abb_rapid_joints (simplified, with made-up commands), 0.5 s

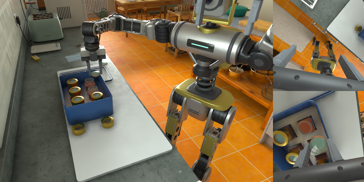R joints 79 85 -69 113 -87 99 -28, 354 -401 151, 0 0 -100, -83 55 0, 42. L joints 163 21 -132 73 -28 108 -144, 369 163 480, 0 0 -100, 0 -100 0, 110. Torso joints 472. Base. Camera 878 343 615, -62 -56 -54, -67 74 -1
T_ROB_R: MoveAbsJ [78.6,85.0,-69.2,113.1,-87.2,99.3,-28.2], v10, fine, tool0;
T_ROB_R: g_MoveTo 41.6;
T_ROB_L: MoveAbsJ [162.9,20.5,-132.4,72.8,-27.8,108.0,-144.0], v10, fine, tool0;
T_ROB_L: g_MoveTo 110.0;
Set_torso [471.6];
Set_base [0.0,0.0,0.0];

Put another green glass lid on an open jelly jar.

T_ROB_R: MoveAbsJ [80.7,75.2,-73.9,106.3,-90.0,97.5,-38.4], v150, fine, tool0;
T_ROB_R: g_MoveTo 31.7;
T_ROB_L: MoveAbsJ [162.9,20.6,-132.5,72.9,-27.8,108.0,-144.0], v10, fine, tool0;
